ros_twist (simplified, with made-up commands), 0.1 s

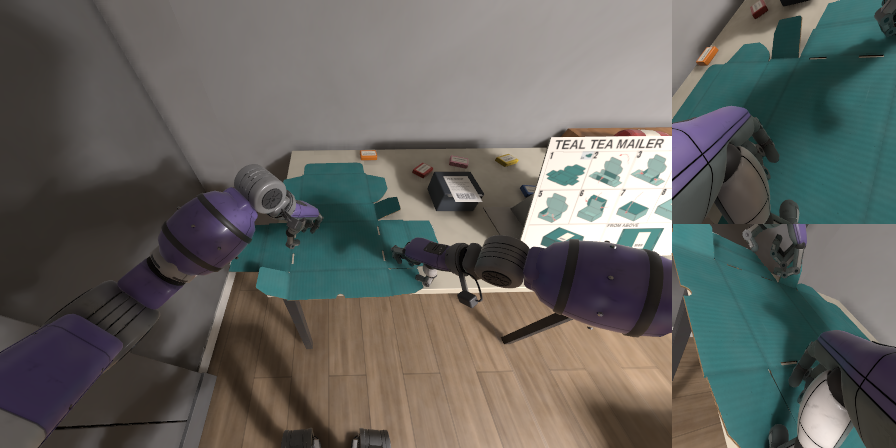R 444 -183 4, 8 9 -99, 70 70 12, 28, tips 16 17 106, 16 76 108, 6 44 75, -10 40 66. L 514 82 44, -16 11 -98, -78 59 19, 27, tips 17 -18 106, 16 -77 107, 6 -43 74, -10 -40 66. Base. Head 0 50. Camera 166 0 520, 64 0 -77, 0 -100 0

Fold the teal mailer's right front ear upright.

right_twist: {linear: {x: 0.004, y: 0.002, z: -0.010}, angular: {x: 0.00, y: 0.00, z: 0.00}}
right_gripper: {position: 0.028}
right_thumb: {thumb_x: 0.000, thumb_y: 0.000, thumb_z: 0.000}
right_index: {index_x: 0.000, index_y: 0.000, index_z: 0.000}
right_middle: {middle_x: 0.000, middle_y: 0.000, middle_z: 0.000}
right_ring: {ring_x: 0.000, ring_y: 0.000, ring_z: 0.000}
left_twist: {linear: {x: 0.010, y: -0.021, z: -0.116}, angular: {x: 0.03, y: 0.05, z: 0.04}}
left_gripper: {position: 0.028}
left_thumb: {thumb_x: 0.000, thumb_y: 0.000, thumb_z: 0.000}
left_index: {index_x: 0.000, index_y: 0.000, index_z: 0.000}
left_middle: {middle_x: 0.000, middle_y: 0.000, middle_z: 0.000}
left_ring: {ring_x: 0.000, ring_y: 0.000, ring_z: 0.000}
cmd_vel: {linear: {x: 0.000, y: 0.000}, angular: {z: 0.00}}
head: {pan: 0.00, tilt: 0.00}
